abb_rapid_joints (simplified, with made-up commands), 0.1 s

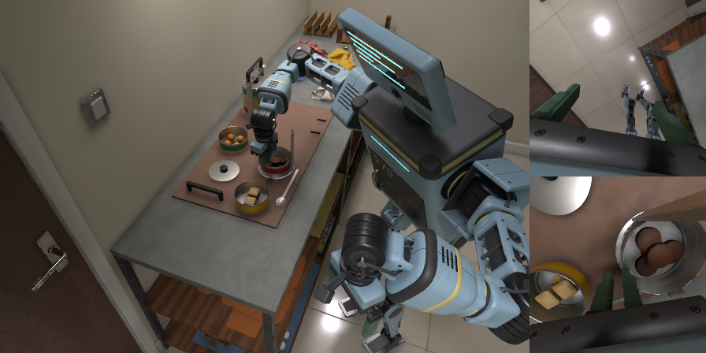R joints -40 100 48 124 -95 76 -78, 367 -399 93, -1 -1 -100, -86 -51 1, 15. L joints 128 52 -77 89 100 -115 40, 498 340 358, 0 0 -100, 0 -100 0, 110. Torso joints 446. Base. Camera 779 627 1077, -27 -67 -69, -92 40 -4
T_ROB_R: MoveAbsJ [-40.4,100.1,47.9,123.8,-94.5,75.8,-77.6], v10, fine, tool0;
T_ROB_R: g_MoveTo 14.9;
T_ROB_L: MoveAbsJ [127.7,52.0,-77.3,88.8,100.3,-115.0,40.3], v10, fine, tool0;
T_ROB_L: g_MoveTo 110.0;
Set_torso [446.4];
Set_base [0.0,0.0,0.0];

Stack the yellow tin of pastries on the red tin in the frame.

T_ROB_R: MoveAbsJ [-42.1,107.4,49.5,119.3,-91.1,73.4,-68.5], v300, fine, tool0;
T_ROB_R: g_MoveTo 17.9;
Set_base [0.1,0.0,0.0];
